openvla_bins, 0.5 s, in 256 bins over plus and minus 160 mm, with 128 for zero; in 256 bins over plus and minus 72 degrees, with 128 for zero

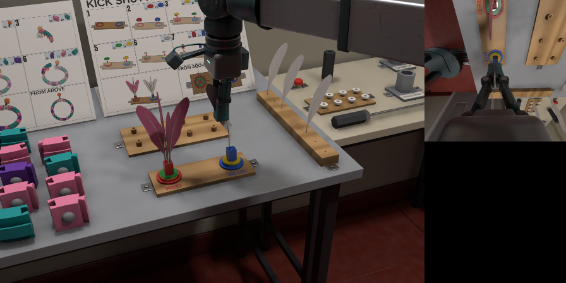R 17 -56 935, -1 86 52, -33 -49 81, 0. Base. Camera 585, -3 -85 -53

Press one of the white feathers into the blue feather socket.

128 138 134 128 128 128 0 128 128 128
